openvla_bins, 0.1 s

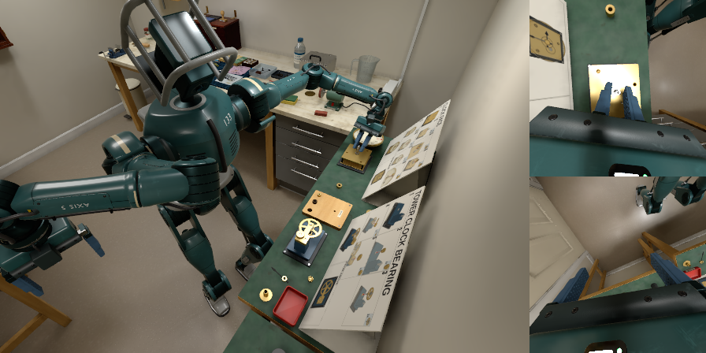R -402 191 563, 3 71 70, 72 -50 47, 110. L 398 -123 1159, -33 86 40, -68 -51 53, 21. Base. Camera 1671, -3 -71 -71

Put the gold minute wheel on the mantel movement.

128 128 128 128 128 128 255 128 125 125 128 128 128 48 128 128 128
